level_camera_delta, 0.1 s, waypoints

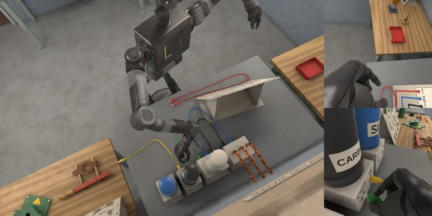R 62 1203 207, 27 85 -45, -90 6 -43, 4, tips 17 34 124, 15 60 126, 7 45 62, -10 44 56, -22 42 51. L 477 885 899, 2 71 -70, -74 -46 -49, 16, tips 15 -25 124, 16 -69 126, 7 -43 74, -10 -40 66, -21 -39 59. Base. Camera 2089, -6 91 41, 100 6 0

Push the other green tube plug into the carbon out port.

R501499496500500500496t502520493i503480492m500501499r500500499l501499500 L499500500500500500501t501501501i500499500m500500499r500500500l500500500 B500500500
